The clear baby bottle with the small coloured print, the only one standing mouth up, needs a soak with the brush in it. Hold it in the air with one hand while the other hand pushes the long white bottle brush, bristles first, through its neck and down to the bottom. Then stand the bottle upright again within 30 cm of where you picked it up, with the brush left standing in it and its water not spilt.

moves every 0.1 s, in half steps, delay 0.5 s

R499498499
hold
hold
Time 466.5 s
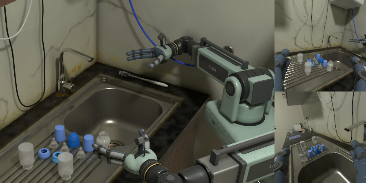C531 R515713669418507443444513582126t500425646i512574647m488574647e575707681 L498699514448507585585495552126t500575645i512426647m488426647e551696474

L499498499
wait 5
R500502497500500497500t500501500i500499500m500499500 L500500500t500499500i500501500m500501500
R495512488498500489500t500512500i500488500m500488500 L500508508499500499500t500488500i500512500m500512500
R488528478494500478500 L500518521497498497500i500512500m500512500
R482544465493502466500t500511499i500489499m500489499 L498526534494496497500t500489500i500511500m500511500
R478556461492504456500t500507499i500490499m500490499 L498532542494496497500t500492499i500511499m500511499
R473566462493508447500t500506500i500489500m500489500 L498536551494496497500t500494500i500511500m500511500
R472574469493510442500t500506500i500488500m500488500 L499542558493496495500t500494500i500511500m500511500
R473578479496514439500t500506500i500489500m500489500 L500548565490494495500t500494500i500512500m500512500
R475578487499518439500t500507500i500495500m500495500 L501550569490494495500t500493500i500505500m500505500
R479574498503524441500t500508500i500496500m500496500 L501552572490494495500t500492500i500505500m500505500
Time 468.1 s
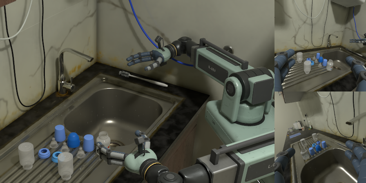C531 R513719665419517443447524582106t500438646i512560647m488560647e573706676 L498703518447509584584495553107t500562646i512439647m488439647e552698479

R483570505506528444500t500508500 L501552572490494495500t500492500i500504500m500504500
R488564516510534445500t500503500i500493500m500493500 L498552572490494495500t500501500i500502500m500502500
R493560525512536448500t500501500i500499500m500499500 L495554572490494495500t500493500i500510500m500510500
R498552537516540453500t500501500i500498500m500498500 L488554573492494494500t500497500i500501500m500501500
R502544547520544457500t500511499i500493499m500493499 L484554571492494494500t500496500
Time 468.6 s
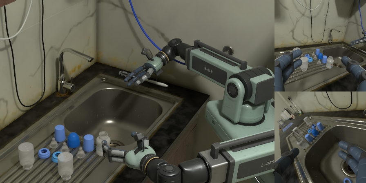C531 R507735660428545448468545584084t500446646i512547647m488547647e566705671 L497712530445515582582495556083t500554646i512453647m488453647e554702489

R504534558524548464500t500502500i500502500m500502500 L485552573492494494500t500498500
R507526567527550470500 L487552572490494495500
R512516576529552476500 L491552573490494495500
R517508582531552480500i500502500m500502500 L495552572489494494500
R520498587533554486500 L499552571489494494500
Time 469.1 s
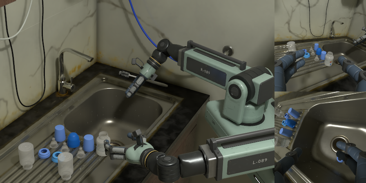C531 R505751664442575469509544589074t500452646i512543647m488543647e557703665 L496724547442523578580496560069t500546646i512460647m488460647e556708504

R522490593536554492500 L502550568489494494500
R528480596537552496500 L506548563490494495500
R531474596537550499500 L506544557490494495500
R531472591535546503500 L505540547492494494500
R529472579532540506500 L502536538493494495500
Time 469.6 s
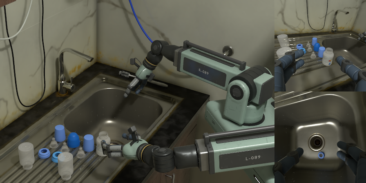C531 R508757680456590505550520584073t500454646i512544647m488544647e552701660 L493736563440531574577497564070t500544646i512457647m488457647e555713519

R527480565525530504500 L499530528
R522490551517522504500 L495524521
R514496530 L494514511
R506498513
R503498503501502499500 L499500501
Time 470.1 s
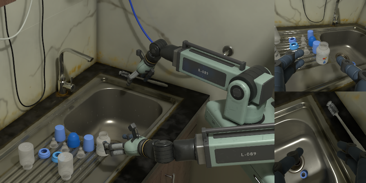C531 R515753704469583546581498558073t500454646i512544647m488544647e552701659 L494748578438539568573499568070t500544646i512457647m488457647e557719534

hold
hold
hold
hold
R500496497 L500498497
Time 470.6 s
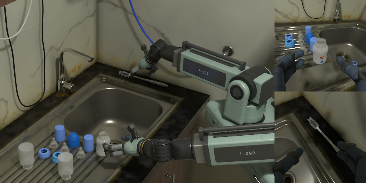C531 R518751713474578557588495547073t500454646i512544647m488544647e552702661 L493752581437540566572500569070t500544646i512457647m488457647e556721536

R499496496 L499496496
hold
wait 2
R508500509 L494504505
R516504518500502500500 L488512514
R524510527 L481518520
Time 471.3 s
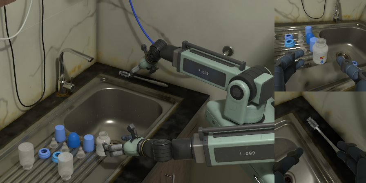C531 R518751713475578558588494547073t500454646i512544647m488544647e552702661 L493752581437540566572500569070t500544646i512457647m488457647e556721536

R525514531500504500500 L476522524500498500500
R525524531500506500500 L473524527
R523532528500506500500 L473526530500498500500
R516536521500506500500 L472524528500498500500
R511536512 L473520527500496500500
R504532504 L476516524
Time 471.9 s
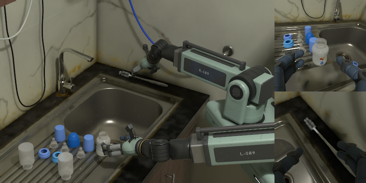C531 R520752716475578558589494546073t500454646i512544647m488544647e553703663 L492754583437540566573500569070t500544646i512457647m488457647e554722538

R503528500 L479514522
R499518496 L482510516
R498510489 L487508512
R494502478 L493504507
R491500473t500504496i500494493m500494493
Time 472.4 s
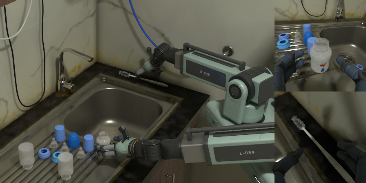C531 R525760722477578558590494543073t500454646i512544647m488544647e555709667 L485760590436540565571500570070t500544646i512457647m488457647e547728545

R490498468t500509491i500488484m500488484
R493498469t500512485i500488485m500488485
R507496475495492494500t500511487i500490490m500490490
R519496483488482487500t500508492i500492497m500492497
R530494492483474481500i500496499m500496499
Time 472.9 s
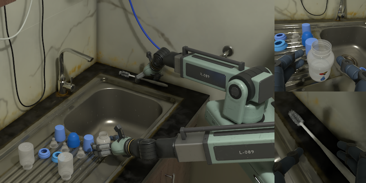C531 R525763720478578559590494542073t500454646i512544646m488544646e555712665 L482762594435540565571500571070t500544646i512457647m488457647e544730548

R534494493480470478500t500503499i500496500m500496500
R536496495478470476500t500501502i500499500m500499500
R531496493478468476500t500499503i500495499m500495499
R527500494478468476500t500503500i500499500m500499500
R524502494477468478500
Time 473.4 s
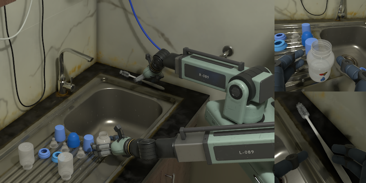C531 R525763715478580555588492546042t500469630i512528631m488529631e556711663 L482762594435540565571500571070t500544646i512457647m488457647e544730548

R519504497478472479500
R514508498483474481500
R510510499485480484500
R506512497489484488500
R501508499493490493500
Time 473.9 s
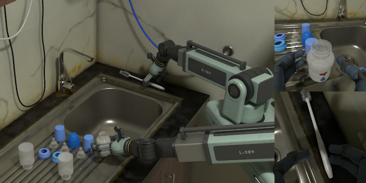C531 R532763713482591537573487567035t500471631i512524630m488524630e559705671 L482762594435540565571500571070t500544646i512457647m488457647e544730547

hold
hold
hold
R501498499 Lt500495500i500505500m500505500
R503500500
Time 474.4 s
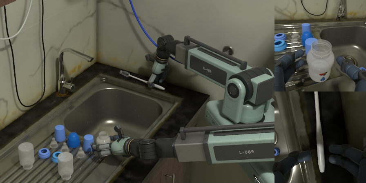C531 R536765712489597522558488581033t500474630i512524631m488524631e557704679 L482762594435540565571500571070t500544646i512457647m488457647e544730547

R504504502t500504500i500496500m500496500 Li500505500m500505500
R503506500 Lt500495500i500505500m500505500
R501506499t500500499i500499500m500499500 Lt500495500i500505500m500505500
R501506499t500504497i500496498m500496498 Lt500495500i500505500m500505500
R500506500t500500499i500498499m500498499 Lt500495500i500505500m500505500
R499506499t500505498i500495498m500495498 Lt500495500i500505500m500505500
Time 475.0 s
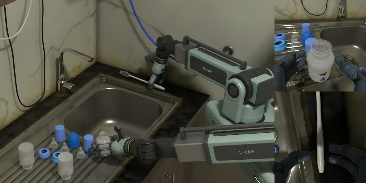C531 R536766713490597520556488582033t500474630i512524631m488524631e556705680 L482762594435540565571500571062t500540646i512461647m488461647e544730547

R499506499t500498501i500501501m500501501 Lt500498500i500505500m500501500
R500506497t500500501 Lt500500499i500505500
R501506499 Lt500494498i500503499m500504499
R500498497t500499502 Lt500484496i500509498m500511498
Lt500475493i500516496m500518496
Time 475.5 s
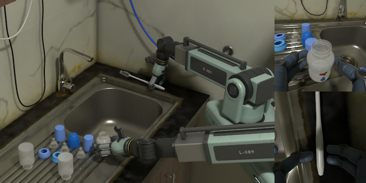C531 R536769713490597520556489582024t500479628i512519629m488519629e556707680 L482762594435540565571500571049t500534646i512468647m488467647e544730547

Rt500498503 Lt500474492i500518495m500519495
R500498500 Li500519495m500520495
hold
Rt500497502
Rt500504501i500495500m500495500
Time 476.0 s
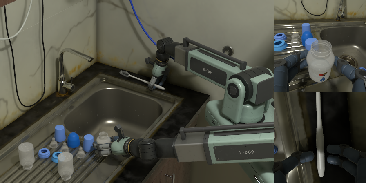C531 R536769713490597520556489582024t500480628i512520630m488520630e557707680 L482762594435540565571500571046t500532645i512470647m488468647e544730547

R499502499
Rt500504500i500495500m500495500
Rt500503500i500495500m500495500
R501502499t500502500i500495500m500495500
Rt500502500i500495500m500495500
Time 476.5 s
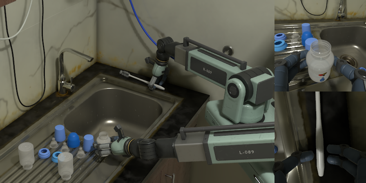C531 R536769713490597520556489582024t500479629i512520630m488520630e557707680 L482762594435540565571500571045t500531645i512470646m488468646e544730547

Rt500503500i500495500m500495500
Rt500501499i500498499m500498499
Rt500506496i500495496m500494496
R499502499t500511493i500491494m500491494
R497498494500498500500t500512493i500491494m500490494
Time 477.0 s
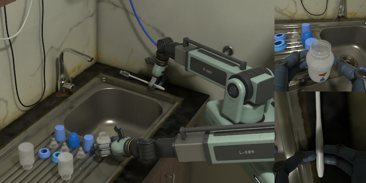C531 R536769713490597520556489582011t500485629i512513631m488513631e557707680 L482762594435540565571500571045t500531645i512470646m488468646e544730547

R492490485500488500500t500512494i500490495m500490495
R486482475499476501500i500489495m500489495
R478474464500462503500
R471468450501450504500i500489494
R463462439504438507500
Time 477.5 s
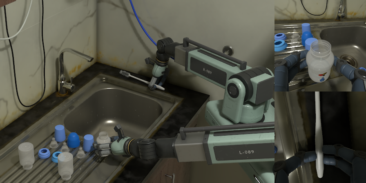C531 R536769713490597520556489582008t500486628i512511630m488511630e557707680 L482762594435540565571500571045t500531645i512470646m488468646e544730547

R458456433505432509500 L500496497
R452448430507426510500 L500490497
R450444430509424510500 L500480497
R447440432512424513500 L502470496
R444438435513424515500 L500460494
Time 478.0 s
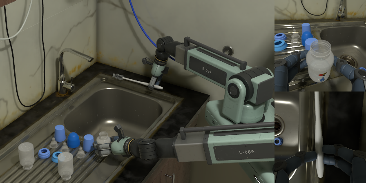C531 R532765706484597517534489593008t500486628i512511631m488511630e556705676 L482762594435540565571500571045t500531645i512470646m488468646e544730547

R441434441518424516500 L499450493
R436432445519426518500 L498444491
R435430446522428518500 L498438491500502500500
R435426446523428520500 L496438490500504500500
R438422443524428521500 L496438490500506500500
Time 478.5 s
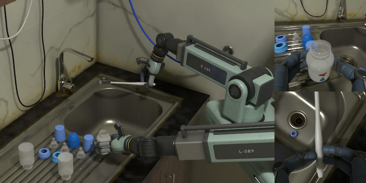C531 R521754691469594510480483596008t500486628i512511631m488511630e556697666 L482759593435540565571500571045t500531645i512470646m488468646e544727547

R441420441526428522500 L495438488500508500500
R445416436529430523500 L495438488500508500500
R447414432530432524500 L492438488500508500500
R451412428531434526500 L492438488500510500500
R455410427533434527500 L492438488500510500500
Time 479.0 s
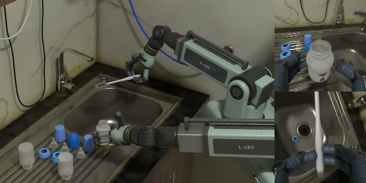C531 R506739679453588503436464567008t500486628i512511631m488511630e553689660 L481746592436541566572500570045t500531645i512470646m488468646e544718546

R460406423533434527500 L494438487500510500500
R463404423534434529500 L494440487500512500500
R463402420533436530500 L491440487500512500500
R461402422534436531500 L489442485500512500500
R458400424535438533500 L491448487500510500500
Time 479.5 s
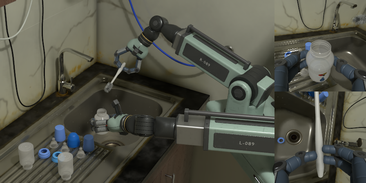C531 R494720664439579493421441517008t500486628i512511631m488511630e550679654 L480733590441541569576500565045t500531645i512470646m488468646e541707542

R455400427535438533500 L491456487500508500500
R455402427537440534500 L492468485500506500500
R455402424537440534500 L494478487501506501500
R458404422535440536500 L495488491
R460408417534440537500
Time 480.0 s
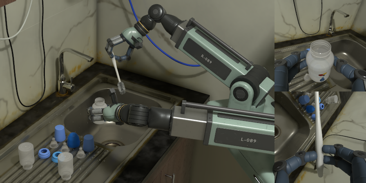C531 R484696645429567478445428459008t500486628i512511631m488511630e546665646 L478719587448542574582500557045t500531645i512470646m488468646e535695537

R463412415535440538500
R466418412533440540500
R470422408532440541500
R473430405531442543500i500489492
R479436403531442543500 L501498499
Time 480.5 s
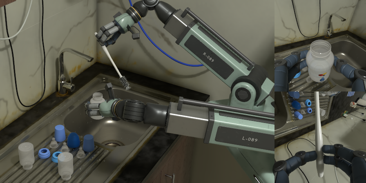C531 R475677630427557463486434426008t500486628i512511631m488511630e540655642 L477715585450541576584500554045t500531645i512470646m488468646e532691535

R482444400529442544500
R488452397526442544500t500510495i500491494m500492496
R492460396522446542500t500508496i500492495m500493497
R492474399514454530500
R490486403508464517500m500493496
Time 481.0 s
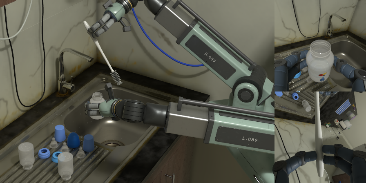C531 R468658607433546442544462418008t500486628i512511630m488511630e528643635 L477714585450541576584501554045t500531645i512470646m488468646e532691535

R490498417503476506500 L500498497499500499500
R493502436501484501500
R497502464500492500500
R499500484
hold
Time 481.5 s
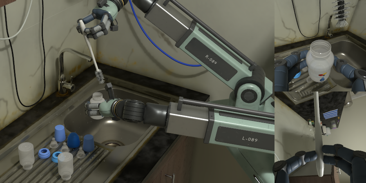C531 R465651585447540425578490439008t500486629i512511630m488511631e519639625 L477714585450541576584501554045t500531645i512470646m488468646e532691535

R501498499 Lt500477493i500520494m500521495
L500498500
hold
hold
L501498501
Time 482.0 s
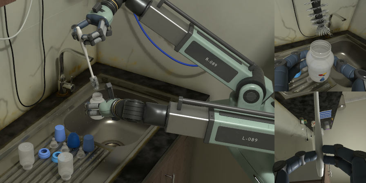C531 R464651576452540422583491444008t500486629i512511630m488511631e515640620 L477714585450542576584500554045t500531645i512470646m488468646e532691535

hold
hold
hold
R501500499
R503502497
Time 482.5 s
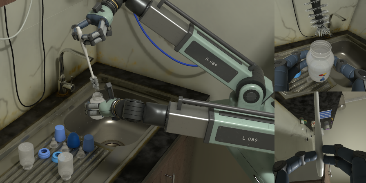C531 R465651576452540422583491444008t500486629i512511630m488511631e515640620 L477714585450542576584500554045t500531645i512470646m488468646e532691535

R504506496
R505506493
R505508493
R505506493
R504508496
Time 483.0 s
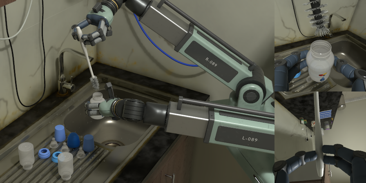C531 R465651576452540422583491444008t500486629i512511630m488511631e515640620 L477714585450542576584500554045t500531645i512470646m488468646e532691535

R504508496
R503508497
R500508497
R500508497
R497508497
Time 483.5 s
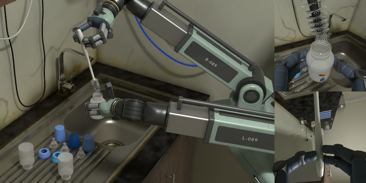C531 R466653575452540422583491444008t500486629i512511630m488511631e516642619 L477714585450542576584500554045t500531645i512470646m488468646e532691535

R496506496
R496506496
R497506497
R501506499
R501504499
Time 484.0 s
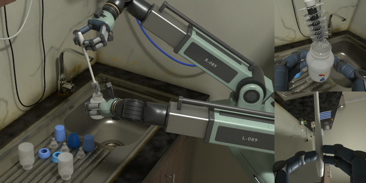C531 R466656575452540422583491444008t500486629i512511630m488511631e517644619 L477714585450542576584500554045t500531645i512470646m488468646e532691535

R501502499
hold
hold
R510498505498500504500
R518496511494500508500
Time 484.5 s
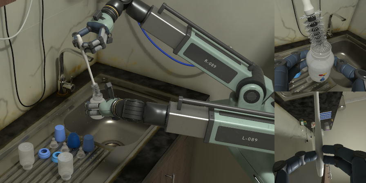C531 R465657575452540422583491444008t500486629i512511630m488511631e516645619 L477714585450542576584500554045t500531645i512470646m488468646e532691535

R530498518489500515500
R538500524486500521500
R543506526485498525500
R541514525486498523500
R533530521488500519500
R525544515491500514500
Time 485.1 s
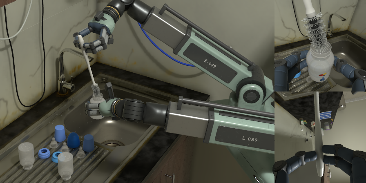C531 R466657575451538421583492445008t500486629i512511630m488511631e518646619 L477714585450542576584500554045t500531645i512470646m488468646e532691535

R514554509
R506558503
R500554500
R500544500
R500532500
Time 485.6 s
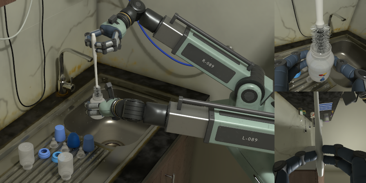C531 R475659581447521418584500445008t500486629i512511630m488511631e529657625 L477714585450542576584500554045t500531645i512470646m488468646e532691535

R501522499
R500512497
hold
hold
Rm500492495
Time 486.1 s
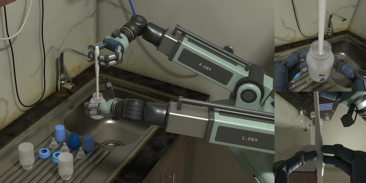C531 R476671582446517417584501446008t500486629i512511630m488511631e532669626 L477714585450542576584500554045t500531645i512470646m488468646e532691535

Rt500510494i500491495m500490494
Rt500508496i500493496m500492496
Rt500503499i500497499m500497499
R500498500t500499500i500501500m500501500
R501498501t500497500i500503500m500503500
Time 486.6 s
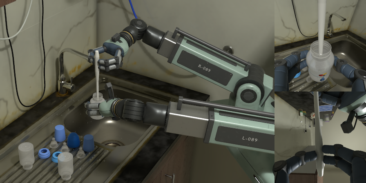C531 R476674582446518418584501445008t500486629i512511630m488511631e532671626 L477715585451542576584500554045t500531645i512470646m488468646e532691535

R503496503t500495500i500505500m500505500 L500498500
R505496506t500484500i500517499m500517499 L505502506
R508496509t500479505i500523505m500523505 L508508512500498500500
R511494512t500483505m500519505 L512518516499494501500
R515494516t500491504i500512505 L512528516499492501500
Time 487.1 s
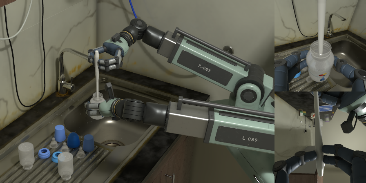C531 R476674582446518418584501445009t500485629i512511630m488512631e532671626 L477715585451542576584500554045t500531645i512470646m488468646e532691535

R519492524t500497502 L513540518499490499500
R523494528 L512550516499488499500
R525492531t500501500 L511556515499486499500
R531492534 L511562512499486499500
R535490538t500500499 L508564509499486499500
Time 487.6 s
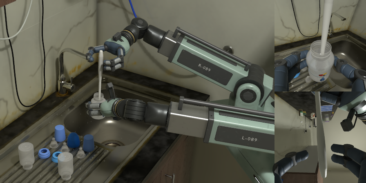C531 R478674584446518418584501445052t500464634i512533635m488534635e533671628 L478717587449542575583501556045t500531645i512470646m488468646e535693538

R538492541t500499500 L508566509497488500500
R539492546 L507568507497488500500
R537492547 L507568507499490499500
R537490550 L505568506499492499500
R534492550 L504566504499494499500
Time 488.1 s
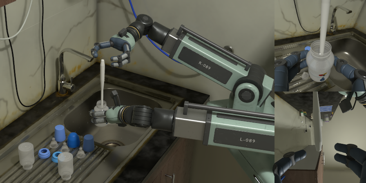C531 R482673590446518418584501445055t500464635i512536636m488536636e537670632 L480727590443543570578501563045t500531645i512470646m488468646e539701542

R530494548 L504566504500496500500
R526494547 L503564503500496500500
R521494543 L500556503
R518496540 L500548503
R513496535 L500540503
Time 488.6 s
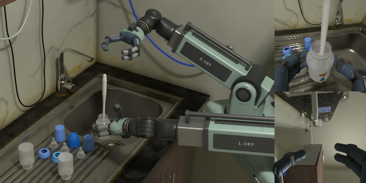C531 R491671601446518418584501445056t500463634i512536636m488536636e544669640 L481743592437544565572501569045t500531645i512470646m488468646e543712546

R508498530 L500534500
R506498524 L499524499
R505498520 L499518499
R502498511
hold
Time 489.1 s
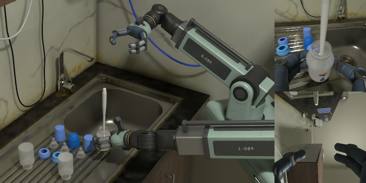C531 R496670611446518418584501445056t500463634i512536636m488536636e548668648 L482756593436544563570501571045t500531645i512470646m488468646e544723548

hold
hold
hold
L500500500
R497498497
